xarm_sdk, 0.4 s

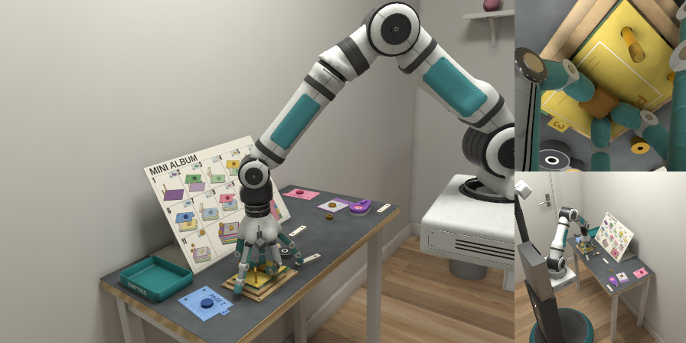R 503 304 823, -1 -1 -100, 95 -30 0, 24, tips 0 -22 133, 97 -32 142, 10 14 133, -12 17 133, -93 -30 143. Base. Camera -28 1002 1339, 58 -76 -29, -81 -58 -7
arm.set_servo_cartesian([503.5, 303.8, 823.0, -179.8, 0.6, 72.7])
arm.set_gripper_position(127)
arm.move_thumb(0.0, -21.6, 132.5)
arm.move_index(96.7, -31.6, 142.0)
arm.move_middle(10.4, 13.8, 132.6)
arm.move_ring(-11.7, 16.8, 132.7)
arm.move_little(-93.4, -30.3, 143.1)
base.move(0.0, 0.0, 0.0)

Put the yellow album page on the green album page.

arm.set_servo_cartesian([503.5, 303.7, 827.4, -179.8, 0.6, 72.7])
arm.set_gripper_position(144)
arm.move_thumb(0.0, -23.5, 132.8)
arm.move_index(97.7, -31.6, 142.1)
arm.move_middle(10.9, 14.8, 132.7)
arm.move_ring(-12.2, 17.8, 132.7)
arm.move_little(-92.5, -30.1, 143.1)
